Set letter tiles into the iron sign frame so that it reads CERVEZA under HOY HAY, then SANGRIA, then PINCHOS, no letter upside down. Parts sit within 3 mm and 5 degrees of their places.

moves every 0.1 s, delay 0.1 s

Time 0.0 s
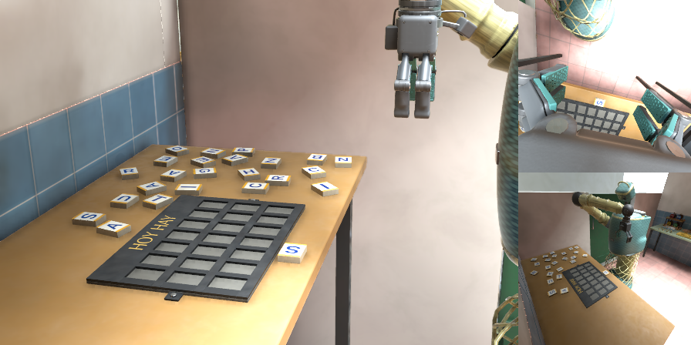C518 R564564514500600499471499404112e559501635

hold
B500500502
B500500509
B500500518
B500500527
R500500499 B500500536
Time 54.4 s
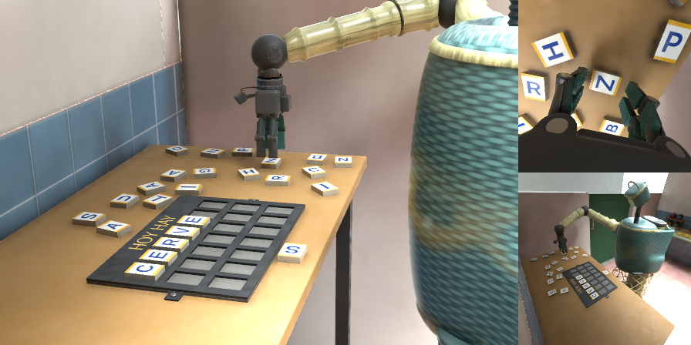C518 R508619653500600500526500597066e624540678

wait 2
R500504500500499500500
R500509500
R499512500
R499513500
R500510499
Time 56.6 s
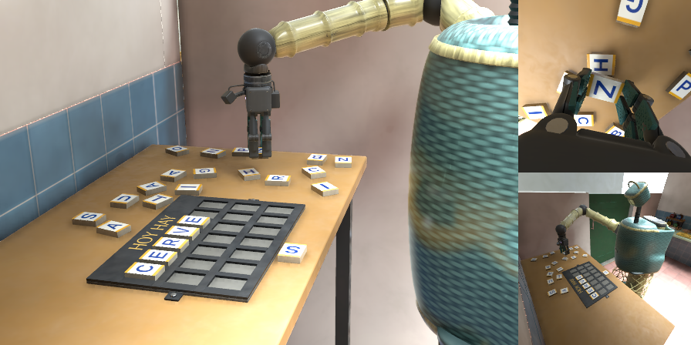C518 R500614633500600500489500599054e613536676

R476500443500470500500e455500489
R476500443499471500500e454499486
R476500443499471500500e453500484
R475500442500470500500e452501482
R476501443500470500500
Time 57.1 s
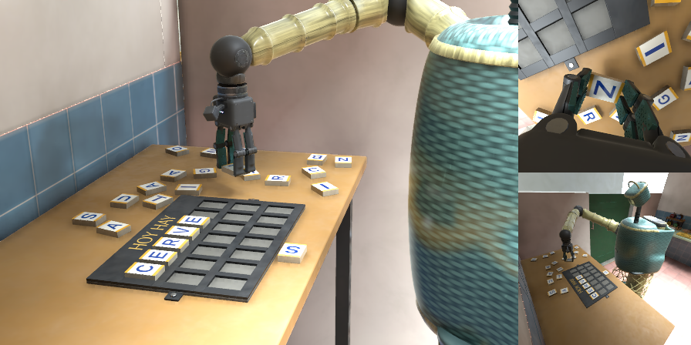C518 R486614602501600501437500578054e588535668

R476502444499471500500
R478504449499473501500
R481507455499476501500
R485510464500482500500
R489510475500487500500
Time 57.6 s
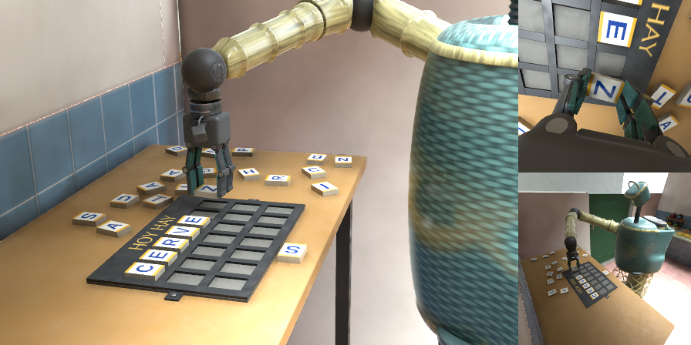C518 R475616574500600500407500537054e563536656

R494508486500492501500
R498505494
R500503498499499500500
hold
hold
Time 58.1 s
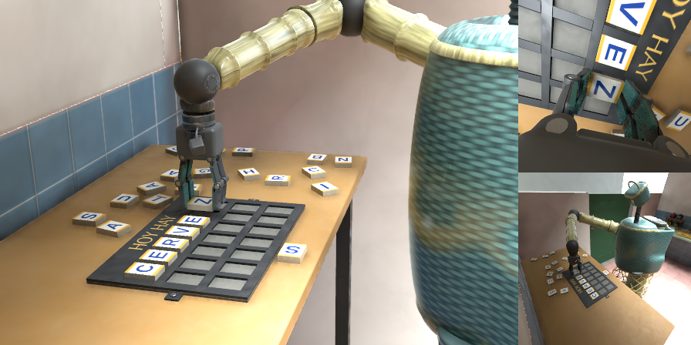C518 R472620568500600500404500527054e556538652

hold
R500502500
R499506500
R499508500e498508501
R500508500
R500506500
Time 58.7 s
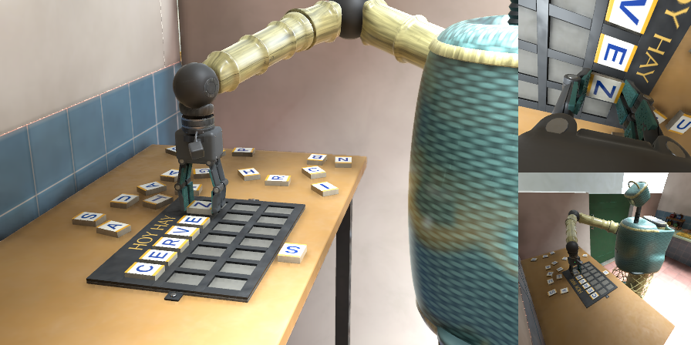C518 R472622568500600500404500527054e556540652

R500504500
hold
hold
hold
R500500500500500500510
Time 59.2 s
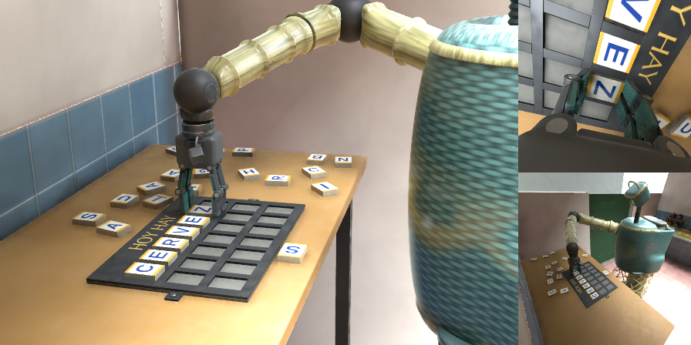C518 R472624568500600500404500527054e555542652

R500500499500500500504
R500498499
R501494500
R500488501501501500500
R498482503
